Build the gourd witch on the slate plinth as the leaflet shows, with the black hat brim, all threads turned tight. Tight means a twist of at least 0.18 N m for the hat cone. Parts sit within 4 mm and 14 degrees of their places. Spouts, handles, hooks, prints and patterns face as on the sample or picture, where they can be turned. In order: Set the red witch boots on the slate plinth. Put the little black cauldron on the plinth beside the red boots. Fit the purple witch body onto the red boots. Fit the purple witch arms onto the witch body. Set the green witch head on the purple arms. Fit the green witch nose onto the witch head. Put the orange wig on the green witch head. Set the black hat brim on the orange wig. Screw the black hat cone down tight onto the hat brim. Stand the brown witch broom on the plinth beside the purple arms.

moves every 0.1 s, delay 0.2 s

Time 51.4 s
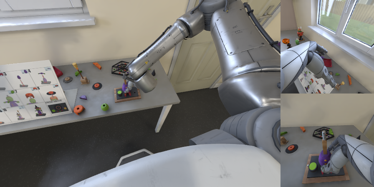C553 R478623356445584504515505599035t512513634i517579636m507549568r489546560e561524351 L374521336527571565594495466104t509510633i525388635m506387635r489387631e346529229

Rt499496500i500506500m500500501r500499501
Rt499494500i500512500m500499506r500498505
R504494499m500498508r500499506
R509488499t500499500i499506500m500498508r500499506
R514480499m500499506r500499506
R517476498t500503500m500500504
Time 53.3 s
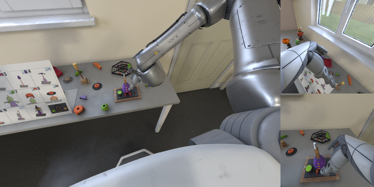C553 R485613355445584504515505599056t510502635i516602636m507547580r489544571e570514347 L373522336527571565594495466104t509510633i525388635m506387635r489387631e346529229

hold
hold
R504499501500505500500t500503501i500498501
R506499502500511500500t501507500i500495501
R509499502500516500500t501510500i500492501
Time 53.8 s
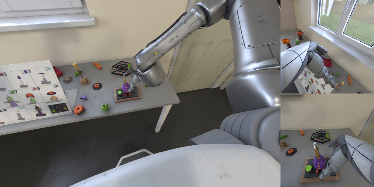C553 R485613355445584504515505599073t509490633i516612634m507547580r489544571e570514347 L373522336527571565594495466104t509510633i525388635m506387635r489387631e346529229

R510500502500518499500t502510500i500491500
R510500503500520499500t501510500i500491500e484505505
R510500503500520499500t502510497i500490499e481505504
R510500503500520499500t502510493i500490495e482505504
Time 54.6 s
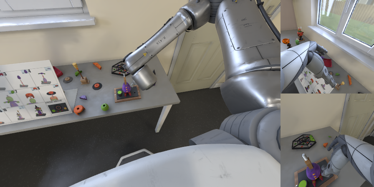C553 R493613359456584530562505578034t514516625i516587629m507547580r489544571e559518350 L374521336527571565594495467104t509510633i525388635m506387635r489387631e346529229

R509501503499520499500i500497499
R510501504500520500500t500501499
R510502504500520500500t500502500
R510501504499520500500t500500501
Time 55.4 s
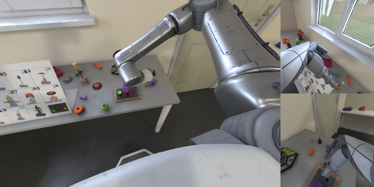C553 R501614363480586547594504533025t515520622i517578623m507547580r489544571e552526352 L374521336527571565594495467104t509510633i525388635m506387635r489387631e346529229

R509503504499520500500e488496499
R509503505500519500500i500501500e492502500
R509503505499519500500e493503500
R510503505499520500500e493500500
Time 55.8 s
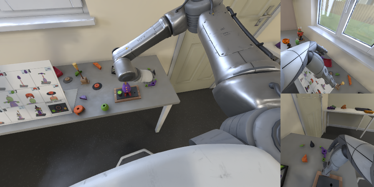C553 R505615365494586550600505504025t515522622i517579624m507547580r489544571e548526352 L374521335527571565594495467104t509510633i525388635m506387635r489387631e346529229

R509503505499520500500e493502500
R509504504499520500500e498510502
R509505505499520500500
R509504506499520500500
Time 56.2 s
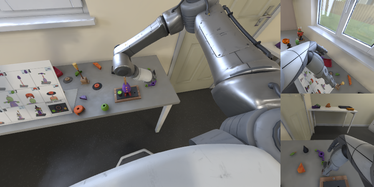C553 R509617367506587549598504480025t515522622i517579623m507547580r489544571e547526352 L374521335527571565594495467104t509510633i525388635m506387635r489387631e346529229

R509505505499519500500e499507501
R509505505500519501500e496502500
R509505505500520501500e499506501
R510506506499520501500e503511502
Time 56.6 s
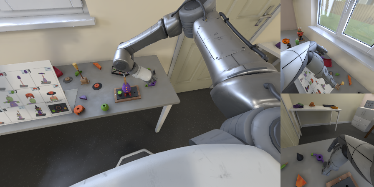C553 R513619369521588543587504450025t515522622i517579623m507547580r489544571e547530353 L374521335527571565594495467104t509510633i525388635m506387635r489387631e346529229

R510510506499519501500
R511515506499518501500
R510520506500516501500
R508522505500510500500
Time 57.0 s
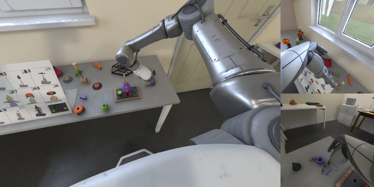C553 R516622371531588536572504430025t515522622i517579623m507547580r489544571e548533354 L374521335527571565594495466104t509510633i525388635m506387635r489387631e346529229

R505520503
R503512501
hold
hold
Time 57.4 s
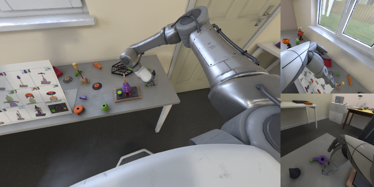C553 R519630373536588530560503420025t515522622i517579623m507547580r489544571e549541354 L374521335527571565594495467104t509510633i525388635m506387635r489387631e346528229

hold
R503504501
R505509502
R507513503
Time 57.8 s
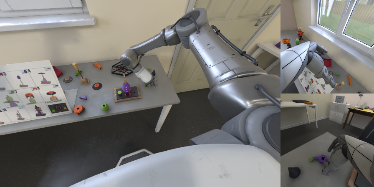C553 R519631373535588531560504420025t515522622i517579623m507547580r489544571e549542354 L374521335527571565594495466104t509510633i525388635m506387635r489387631e346529229

R507513504
R506513504
R505510503
R504506501
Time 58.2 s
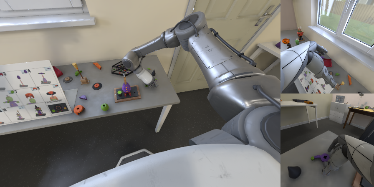C553 R522637375536588530560503420025t515522622i517579623m507547580r489544571e549546354 L374521335527571565594495466104t509510633i525388635m506387635r489387631e346529229

hold
R502502501
R502502501
Rt500502500i500500501
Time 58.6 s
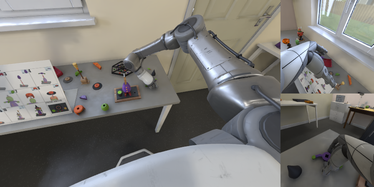C553 R523638376536588531560503420025t515521622i517578622m507547580r489544571e549546355 L374521335527571565594495466104t509510633i525388635m506387635r489387631e347529230

R502501500t501505500i500497501
hold
R501500500t501505500i500496501
Rt501504500i500496501
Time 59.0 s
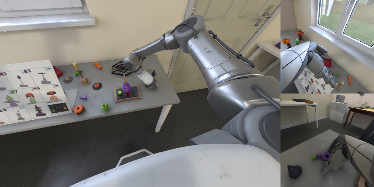C553 R523638376536588530560503420020t516526622i517577623m507547580r489544571e549546355 L374521336527571565594495466104t509510633i525388635m506387635r489387631e346529230

Rt500504500i500496501
Rt499500500i500500501
R500500500t500502499i500497499m500500499
Rt500506498i501494498m500500497r500500497
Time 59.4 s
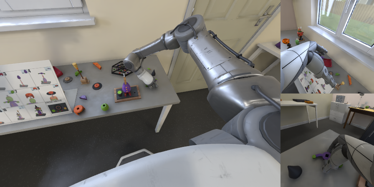C553 R522638376536588530560503420016t516528622i517575623m507547580r489544571e549546355 L374521336527571565594495466104t509510633i525388635m506387635r489387631e346529229

Rt500507498i501493497m500500496
R501499499t500506499i501495499r500500497
Rt500505499m500500497r500500497
Rt500503500i500498500m500500497r500500497
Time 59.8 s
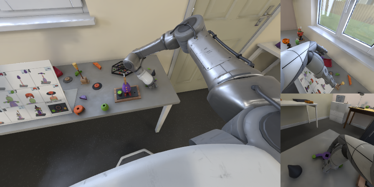C553 R522638376536588531560503420015t516529622i518573623m507547576r489544568e549546354 L374521335527571565594495466104t509510633i525388635m506387635r489387631e346529229

Rt500502500m500500497r500501497
Rm500501497
R501498499r500501499
R501491499500498500500
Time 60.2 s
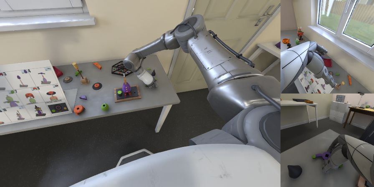C553 R522638376535588531560503420016t516528622i517574623m507547572r489544564e549546355 L374521335527571565594495466104t509510633i525388635m506387635r489387631e346529229

R500482498500496500500
R497475497500490500500
R495472495500485500500
R494473494500482500500
